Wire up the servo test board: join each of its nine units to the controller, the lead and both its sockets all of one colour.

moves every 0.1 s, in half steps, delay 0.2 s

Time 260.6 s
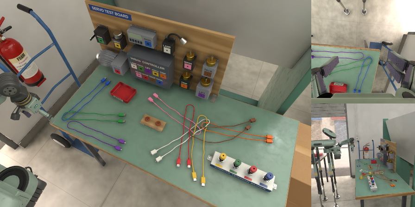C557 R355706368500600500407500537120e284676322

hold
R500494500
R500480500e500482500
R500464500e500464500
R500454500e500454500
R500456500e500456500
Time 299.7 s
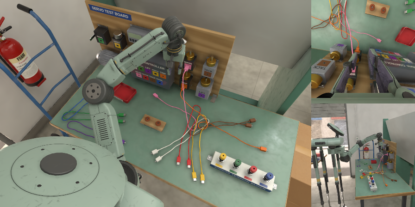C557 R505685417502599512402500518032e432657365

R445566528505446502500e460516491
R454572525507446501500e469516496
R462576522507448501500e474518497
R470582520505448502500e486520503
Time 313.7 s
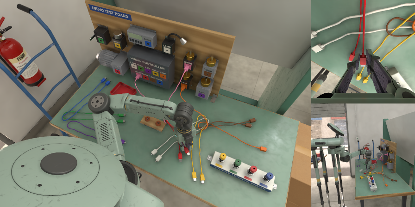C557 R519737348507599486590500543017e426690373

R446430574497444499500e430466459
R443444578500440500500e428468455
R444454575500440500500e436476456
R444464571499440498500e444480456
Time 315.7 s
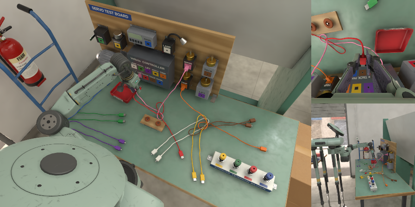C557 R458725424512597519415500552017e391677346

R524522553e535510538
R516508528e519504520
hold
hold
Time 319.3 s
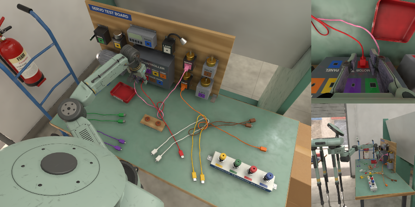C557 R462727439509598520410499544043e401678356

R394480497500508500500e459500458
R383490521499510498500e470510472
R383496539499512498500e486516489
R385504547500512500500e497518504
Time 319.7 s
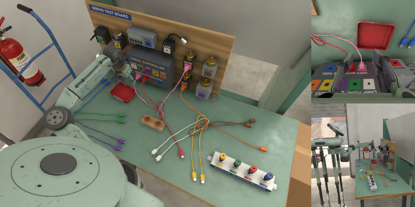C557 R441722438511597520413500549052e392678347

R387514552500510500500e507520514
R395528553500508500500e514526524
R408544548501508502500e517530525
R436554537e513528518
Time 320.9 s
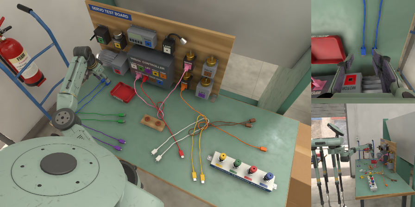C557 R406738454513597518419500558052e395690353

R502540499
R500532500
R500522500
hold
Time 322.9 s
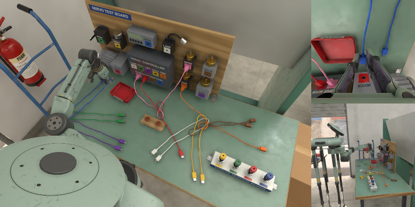C557 R419730442512597520417498556017e388685344

R597458422496492497500
R602466422497492499500
R605472425497492499500e506466495
R614484432499492498500e513466504
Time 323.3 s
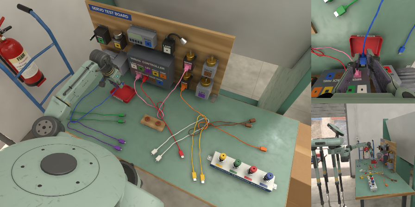C557 R440721425511597520414499552017e386677338

R619496443499492498500e524472521
R615518467499494498500e537486542
R609536495499494498500e549496558
R591550530499496498500e556510568
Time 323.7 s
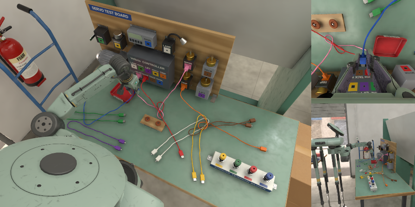C557 R464720413510597521411499547017e391671342

R579556554499496498500e560522571
R552542559e550522555
R531522549e537516538
R515508530e521508521
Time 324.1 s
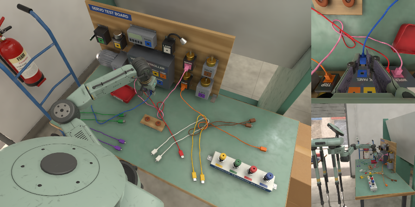C557 R481731422509598519410500544017e403674356

hold
hold
hold
hold
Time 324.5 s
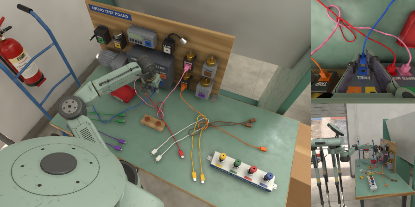C557 R483732426510597520410500544017e406675358

hold
R504500512496500502500
R508498521493500504500
R513500521
R512500519
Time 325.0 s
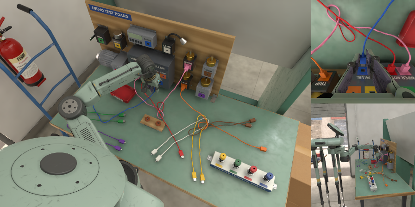C557 R484732429509598517410500544017e408676361

R509500518
R508500516
R508500516
R509500518
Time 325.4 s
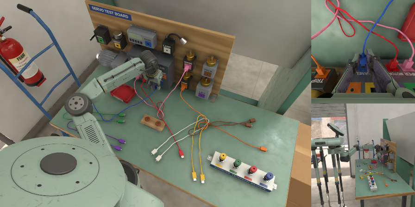C557 R486732432508598517410500544017e412676363

R512500523
R513500525e519498511
R511500521
hold
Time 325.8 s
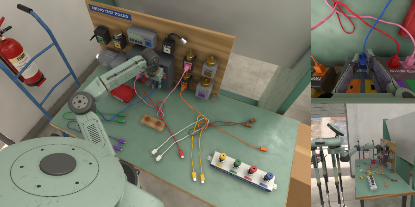C557 R487732435508598516410500544017e414677365

hold
R507500514
R503500505
R500500496
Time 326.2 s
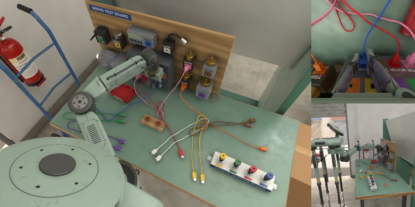C557 R487732435509598517410501544017e414677365

R499500494
hold
hold
R500500496498502501515
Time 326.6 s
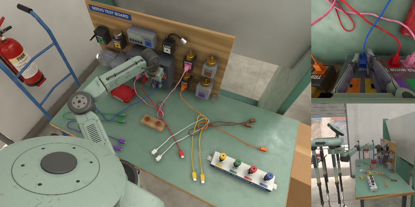C557 R487732435509598518410500544017e414676365

hold
hold
hold
hold
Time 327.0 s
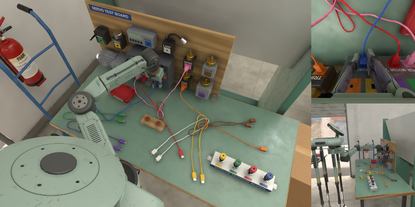C557 R487732434508598517410500544026e414676364

hold
R495490489500500500520
R486474471
R476454447500502500500e462472465
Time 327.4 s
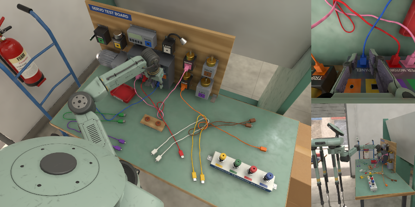C557 R487731434508598517410500544032e413676364

R470440426500506500500e453460450
R469434412500510500500e446462442
R473430402498512501500e446492451
R485432398498514501500e455502460
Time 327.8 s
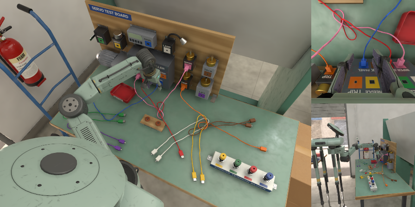C557 R481719419509598518412500548052e403669354

R499436395497516499500e468490462
R524446405497518499500e488478477
R555460419498518501500e513474500
R585478437498520501500e541476529
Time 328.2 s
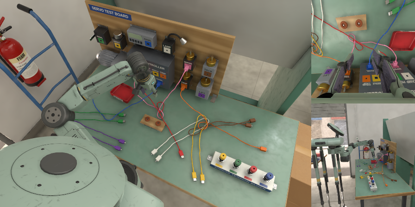C557 R479706399511598517417500556052e396667346

R610494456499522498500e565506563
R625506469499524498500e585518580
R627514481499524498500e596506571
R629518489500524500500e601494559
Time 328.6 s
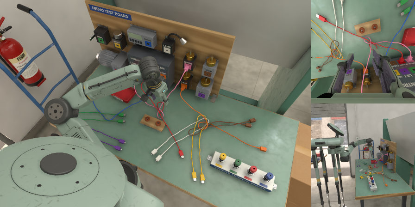C557 R503703386514598515428500570052e409666357

R629520494502524499500e605498553
R630522495501524497500e608504546
R625524500501524497500e606510538
R625524500501524497500e609512530
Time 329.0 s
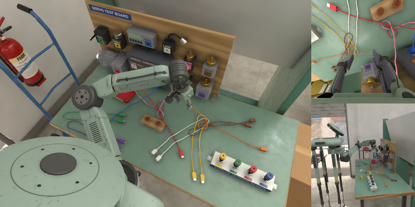C557 R527706384515598512440499580052e433665369

R628524501503524496500e613514524
R625524500503522496500e611518516
R625524500501520497500e614520508
R623528501501520497500e614522499
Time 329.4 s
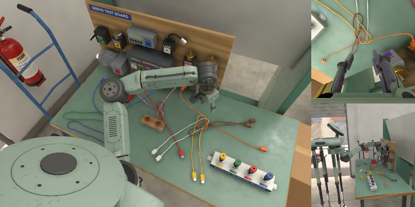C557 R554712384518598509456500590052e458668374

R624530503503520496500e614528492
R626536502503518496500e617530484
R622542502501514497500e614532474
R613550502501514497500e609536468
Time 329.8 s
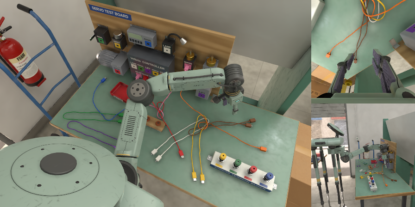C557 R582718384520598506470500595052e484674372

R602560503503512496500e595540466
R575562503503508496500e567538473
R544558503e538532486
R518544504
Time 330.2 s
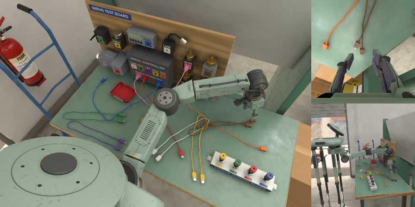C557 R605729383521598504479500598052e505682365

R505520506
hold
hold
R498500501
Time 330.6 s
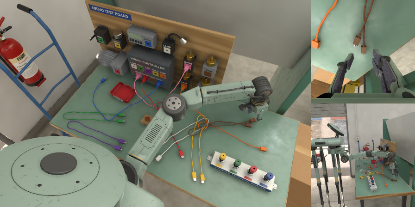C557 R609737384522597505480500598052e507685364

R501510502500500500472
R504526504
R504540504
R501542502
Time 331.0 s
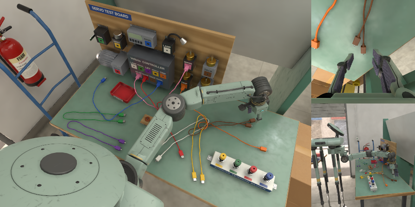C557 R609738384522597505480500598051e507687365

R500534500
R500524500
R496514500
R487506497
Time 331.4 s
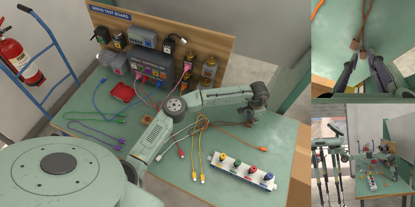C557 R609746384522597505480500598024e507691365

R483502497
R482500496
R485500496e484488508
Re495488503
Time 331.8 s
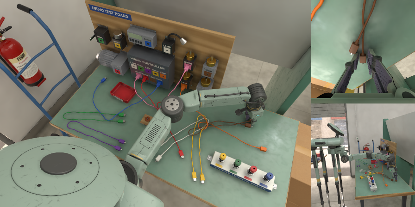C557 R606747384522597505480500598024e503691367

hold
R500500500
hold
R503500501
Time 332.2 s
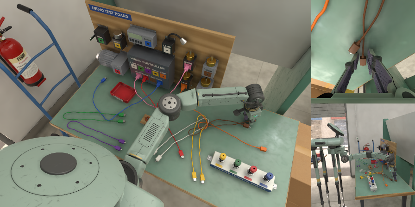C557 R605748383522597505480500598024e502689368

R508502503499502503500
R510502502500502504476
hold
hold
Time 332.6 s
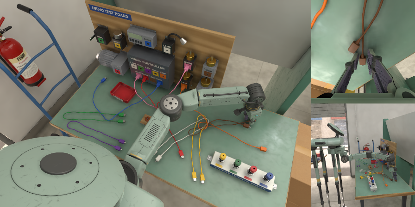C557 R607748384521598504481500598023e505690366

hold
hold
hold
hold
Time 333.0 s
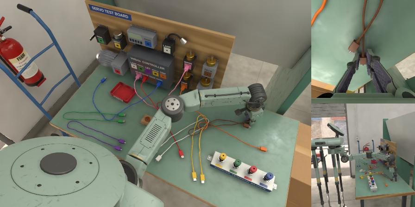C557 R607748384520598504481500598017e505690366

hold
R497478517
R490454530
R477434521500496500500
R462424504500492500500
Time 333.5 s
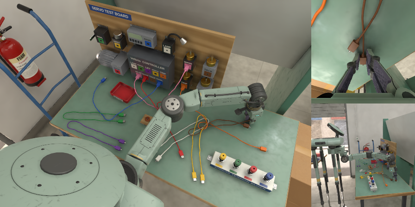C557 R606744386520598505480499598017e505688366

R431422488500490500500e430450526
R405430476498488501500e402448531
R386438474498484501500e390454531
R382448474496482502500e386460522
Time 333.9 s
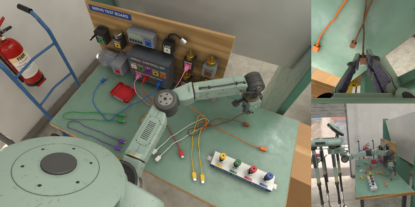C557 R595729386521598507475499597017e490678371

R377458477497480504500e386464513
R371462480497480504500e384466505
R371468484497478504500e385472497
R369474488497476504500e382496497
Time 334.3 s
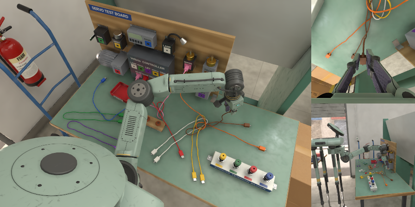C557 R569718381520598509461499592017e464670375

R371480493496478502500e388520496
R365482498496476502500e382512483
R368484504497476504500
R369486510497474504500
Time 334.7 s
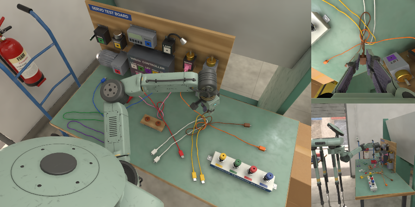C557 R537711379517598512444500583017e438670372

R371488520497474504500e391508456
R371490529499476503500e394502446
R374490539498476501500e402498437
R376490551498476501500e413504438
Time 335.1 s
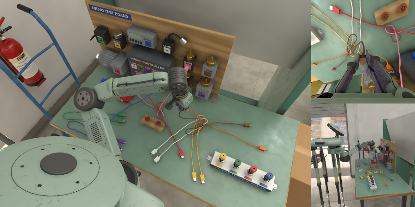C557 R512709381514598514431500573017e414671363

R382494564499478503500e432512449
R390500575499480503500e449516461
R403512584498480501500e465522475
R414528592499480503500e479524488
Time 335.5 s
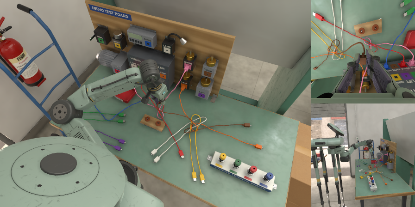C557 R486707393511598515420500560017e398674351

R437554594501482502500e492528502
R461576591501486502500
R489586586503488501500
R511582580503490501500
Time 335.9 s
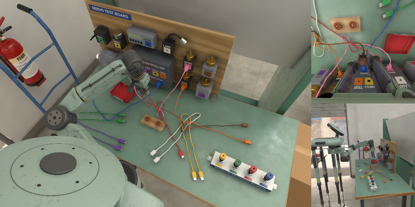C557 R469716413509599515412501548017e396681351

R522558567e537522538
R524532553e532508529
R517512529
hold
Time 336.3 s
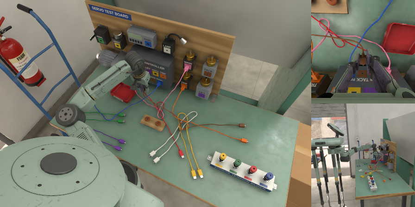C557 R471730429507599515410500543017e403686359

hold
R502500499
R504502503
R509502513
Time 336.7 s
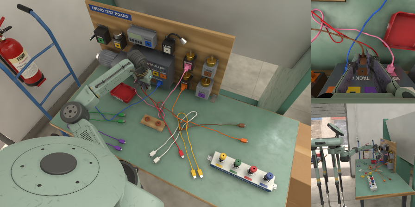C557 R472731431508598516410500543017e403687360

R514502524
R513500527
R511500521
R509498518502500499500
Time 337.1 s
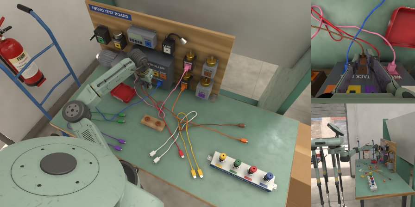C557 R474732435508599515410500544017e407687363

R508500516
R508500516
R508500516
R510500520
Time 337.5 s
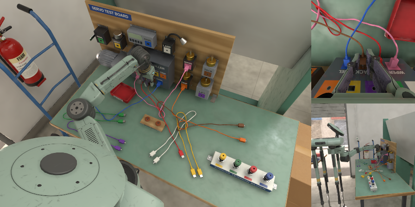C557 R476732438508598516410500543017e410687365

R511500521
R509500518
hold
R508498516
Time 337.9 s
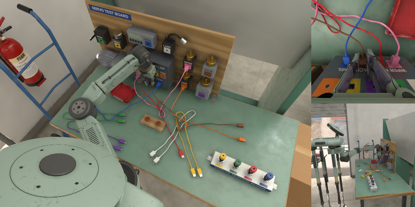C557 R477732440509598517410500544017e411688365

R507498514
R504498507e504488500
R500498496
R499498494
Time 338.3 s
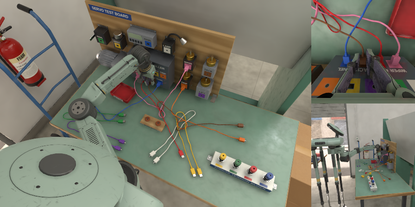C557 R477732440510598517410501544017e410688365

hold
hold
R500498496498500501515
hold
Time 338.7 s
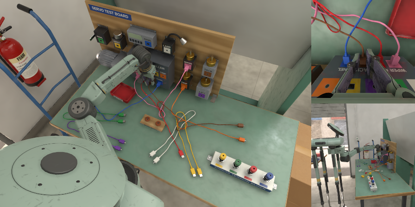C557 R477732440508598517410500543017e410687365

hold
hold
hold
hold
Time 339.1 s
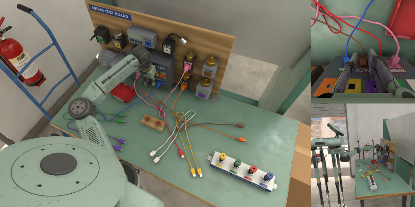C557 R477731439508598516410500543032e410687365

R496490493
R489468479
R487442460500504500500
R487418446500512500500e476458474
